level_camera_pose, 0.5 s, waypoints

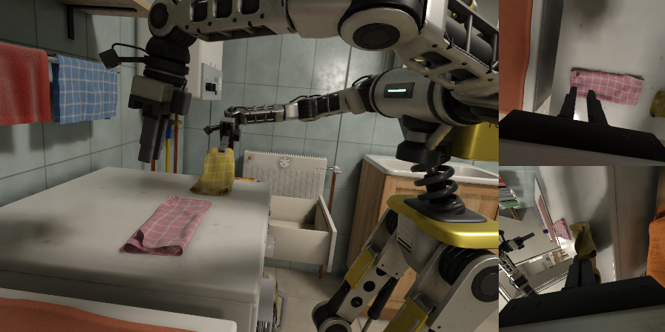R -76 181 1021, -9 50 -86, 5 87 49, 3. L -158 104 509, -18 98 2, 13 0 99, 20. Base. Camera 1120, 2 22 98, 100 -8 0
R481545505491550414505587549003 L460526377482598502513500599020 B500500500

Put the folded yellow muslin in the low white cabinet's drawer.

R488505509495589454509546588000
